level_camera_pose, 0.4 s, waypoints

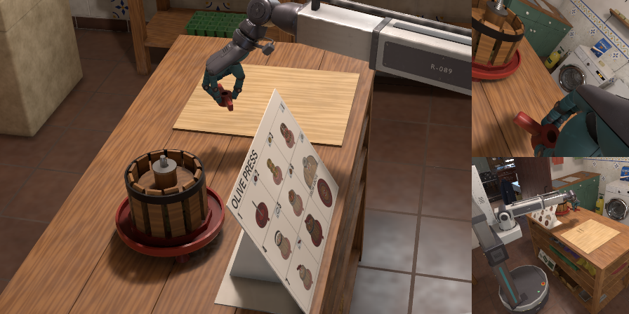R -75 961 1601, 0 100 1, -98 0 -22, 26, tips 16 25 122, 24 64 123, 7 68 123, -8 29 64, -17 30 57. Base. Camera 1137, -3 58 81, 100 5 0
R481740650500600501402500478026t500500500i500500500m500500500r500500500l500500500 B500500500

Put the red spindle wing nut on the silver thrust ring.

R467730616500600500411500454011t502520493i498490497m500491497r500500499l501500501
